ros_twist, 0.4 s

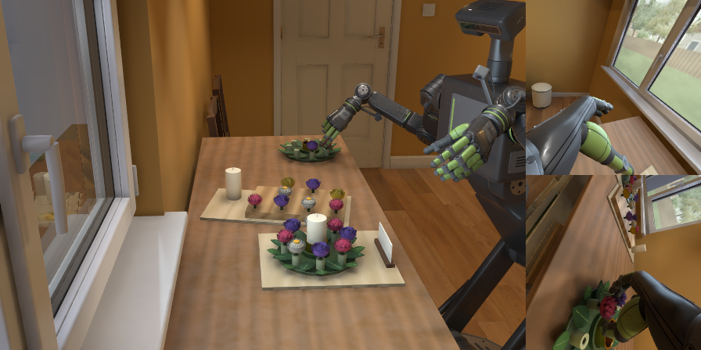R 222 -635 912, 41 -40 -82, 69 72 0, 52, tips 15 14 124, 24 80 125, 6 81 125, -10 41 61, -22 39 55. L 440 330 1189, 78 -34 -53, -43 -90 -6, 96, tips 15 12 123, 21 -106 124, 4 -106 125, -13 -107 122, -28 -104 102. Base. Camera 1128 1278 1585, -30 -88 -36, -95 32 -1

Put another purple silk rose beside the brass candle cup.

right_twist: {linear: {x: 0.001, y: 0.000, z: 0.033}, angular: {x: 0.00, y: 0.00, z: 0.00}}
right_gripper: {position: 0.053}
right_thumb: {thumb_x: 0.000, thumb_y: 0.000, thumb_z: 0.000}
right_index: {index_x: 0.000, index_y: 0.000, index_z: 0.000}
right_middle: {middle_x: 0.000, middle_y: 0.000, middle_z: 0.000}
right_ring: {ring_x: 0.000, ring_y: 0.000, ring_z: 0.004}
right_little: {little_x: 0.003, little_y: -0.001, little_z: 0.009}
left_twist: {linear: {x: 0.000, y: 0.000, z: 0.000}, angular: {x: 0.00, y: 0.00, z: 0.00}}
left_gripper: {position: 0.096}
left_thumb: {thumb_x: 0.000, thumb_y: 0.000, thumb_z: 0.000}
left_index: {index_x: 0.000, index_y: 0.000, index_z: 0.000}
left_middle: {middle_x: 0.000, middle_y: 0.000, middle_z: 0.000}
left_ring: {ring_x: 0.000, ring_y: 0.000, ring_z: 0.000}
left_little: {little_x: 0.000, little_y: 0.000, little_z: 0.000}
cmd_vel: {linear: {x: 0.000, y: 0.000}, angular: {z: 0.000}}
